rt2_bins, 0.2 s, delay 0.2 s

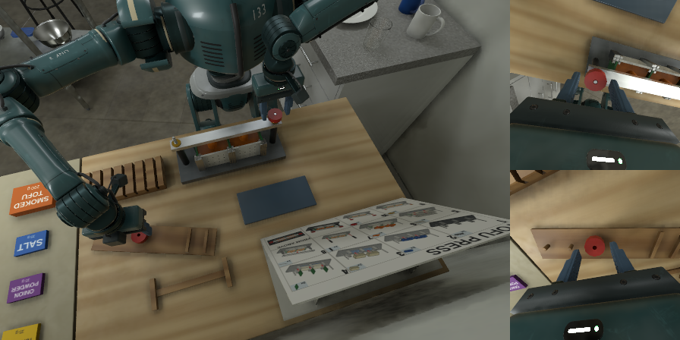R 476 -362 50, 0 -1 -100, 10 100 -1, 54. L 293 57 156, 1 2 -100, 1 -100 -2, 54. Base. Camera 692 -110 669, -44 12 -89, 28 96 -1

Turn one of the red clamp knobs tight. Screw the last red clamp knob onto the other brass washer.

0 128 128 123 128 128 128 223 128 128 128 128 128 128 238 128 128 128
